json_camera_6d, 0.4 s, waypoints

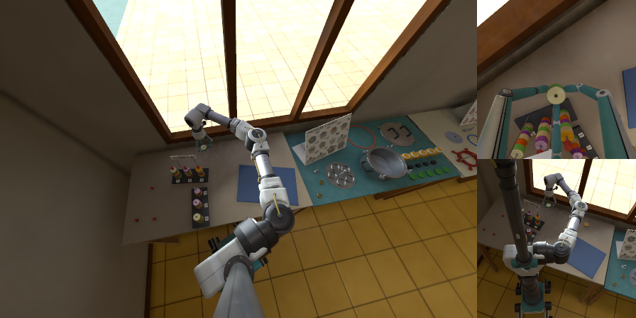R -242 -81 1114, 0 47 88, 63 69 -37, 36, tips 0 -25 199, 21 12 199, -21 12 200. Base. Camera 1094, 0 -48 -88
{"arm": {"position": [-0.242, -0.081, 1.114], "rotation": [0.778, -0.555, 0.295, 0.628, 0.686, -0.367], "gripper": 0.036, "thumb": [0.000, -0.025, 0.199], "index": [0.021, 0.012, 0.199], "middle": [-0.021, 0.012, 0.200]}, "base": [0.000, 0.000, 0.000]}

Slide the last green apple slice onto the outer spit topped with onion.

{"arm": {"position": [-0.248, -0.071, 1.008], "rotation": [0.778, -0.554, 0.296, 0.628, 0.683, -0.373], "gripper": 0.022, "thumb": [0.000, -0.019, 0.198], "index": [0.012, 0.008, 0.197], "middle": [-0.012, 0.006, 0.197]}, "base": [0.000, 0.000, 0.000]}
